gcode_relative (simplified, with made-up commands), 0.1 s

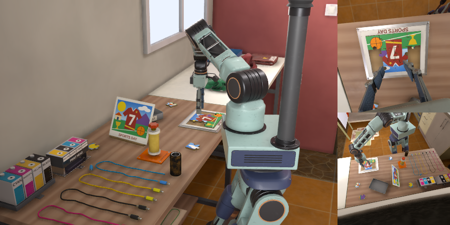R 167 -623 66, 0 -1 -100, 19 98 -1, 65. Base. Camera 219 1253 795, 5 -93 -37, -100 -5 -1

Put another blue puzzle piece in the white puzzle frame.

G91 G1 X1.5 Y18.4 Z5.5 A0.1 B0.0 C8.6 S65.1
